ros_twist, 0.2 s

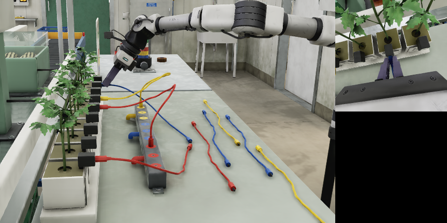R 923 -383 122, 56 -14 -82, -24 -97 0, 11. Base. Camera 1233 958 432, -35 -89 -29, -93 36 2

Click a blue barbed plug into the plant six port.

twist: {linear: {x: -0.002, y: 0.000, z: 0.000}, angular: {x: 0.00, y: 0.00, z: 0.00}}
gripper: {position: 0.025}
cmd_vel: {linear: {x: 0.000, y: 0.000}, angular: {z: 0.00}}
